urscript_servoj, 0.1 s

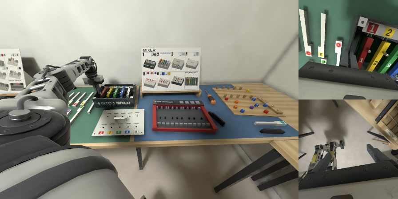R joints 32 101 -11 119 -71 104 -153, 295 -407 247, 0 0 -100, 0 -100 0, 110. L joints 66 76 -63 33 -96 88 -3, 331 716 72, 0 -1 -100, 66 -75 1, 3. Torso joints 391. Base. Head 40 37. Camera 108 54 458, 61 51 -60, 64 -77 0
servoj([0.5582, 1.7624, -0.1843, 2.0729, -1.2361, 1.8184, -2.6684]) # right
rq_move(0) # right
servoj([1.1499, 1.3207, -1.0932, 0.5747, -1.6721, 1.5310, -0.0501]) # left
rq_move(248) # left
set_torso([0.391])
set_base([0.000, 0.000, 0.0000])
set_head([0.6990, 0.6498])

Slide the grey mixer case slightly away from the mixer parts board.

servoj([0.5593, 1.7645, -0.1777, 2.0814, -1.2314, 1.8208, -2.6596]) # right
servoj([1.1673, 1.3123, -1.0925, 0.4717, -1.6924, 1.5263, -0.1320]) # left
rq_move(255) # left
set_base([0.000, 0.000, -0.0002])
